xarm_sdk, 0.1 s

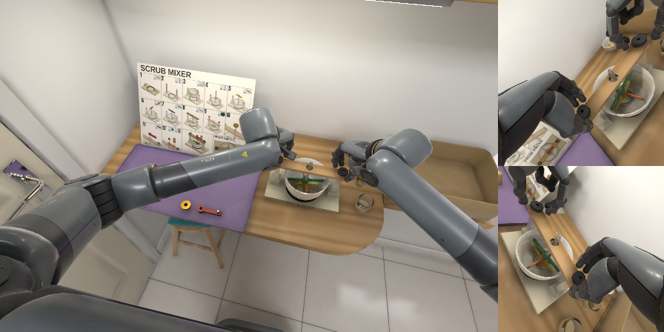R 584 -169 150, 0 -2 -100, 89 45 -1, 37, tips 17 20 124, 26 73 125, 6 73 125, -13 41 63. L 593 18 150, -2 0 -100, -92 39 2, 36, tips 17 -21 124, 26 -73 125, 6 -73 124, -13 -41 63. Base. Head 11 53. Camera 123 15 715, 59 12 -80, 20 -98 0
right.set_servo_cartesian([584.2, -168.9, 149.5, -179.4, 0.7, 116.7])
right.set_gripper_position(325)
right.move_thumb(16.7, 20.1, 123.9)
right.move_index(25.9, 73.3, 124.8)
right.move_middle(5.6, 73.4, 125.1)
right.move_ring(-13.3, 41.2, 62.7)
left.set_servo_cartesian([592.9, 17.9, 149.8, 178.9, -0.3, -112.8])
left.set_gripper_position(317)
left.move_thumb(17.1, -20.8, 123.5)
left.move_index(25.9, -72.8, 124.6)
left.move_middle(5.6, -73.3, 124.1)
left.move_ring(-13.3, -41.2, 63.4)
base.move(0.0, 0.0, 0.0)
head.move(11.5, 52.7)

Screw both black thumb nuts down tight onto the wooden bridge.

right.set_servo_cartesian([584.8, -170.4, 149.3, -179.6, 0.3, 142.4])
right.set_gripper_position(330)
right.move_thumb(16.8, 19.5, 123.9)
right.move_index(26.0, 73.9, 124.8)
right.move_middle(5.6, 73.6, 125.1)
right.move_ring(-13.3, 40.3, 65.9)
left.set_servo_cartesian([594.7, 17.5, 150.6, 179.2, 0.1, -86.8])
left.set_gripper_position(318)
left.move_thumb(17.3, -20.9, 123.2)
left.move_index(25.9, -73.7, 124.5)
left.move_middle(5.6, -73.5, 124.1)
left.move_ring(-13.3, -40.5, 66.0)
base.move(-0.1, 0.0, 0.0)
head.move(11.3, 52.7)
